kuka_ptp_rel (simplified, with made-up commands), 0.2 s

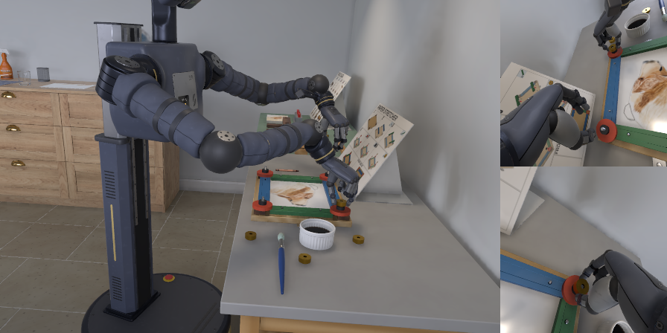R joints 67 13 -80 84 34 -74 65, 604 36 66, 1 1 -100, 99 14 1, 12, tips 10 28 124, 17 64 125, 7 45 63, -10 43 56, -22 42 51. L joints 37 66 -31 111 76 -68 -2, 510 299 152, 0 0 -100, -82 58 0, 34, tips 15 -22 124, 24 -71 125, 7 -71 125, -10 -40 66, -22 -39 60. Torso joints 620. Base. Camera 742 -1053 501, -34 89 -31, 93 37 4

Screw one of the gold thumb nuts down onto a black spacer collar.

R: PTP_REL {A1 -0.03, A2 0.17, A3 0.04, A4 0.17, A5 0.01, A6 0.03, A7 0.01}
R: GRIP(0.0)
R: SET_thumb({thumb_x 1.3, thumb_y -0.1, thumb_z 0.0})
L: PTP_REL {A1 0.12, A2 -0.09, A3 -0.06, A4 0.13, A5 -0.16, A6 -0.15, A7 0.20}
L: GRIP(34.5)
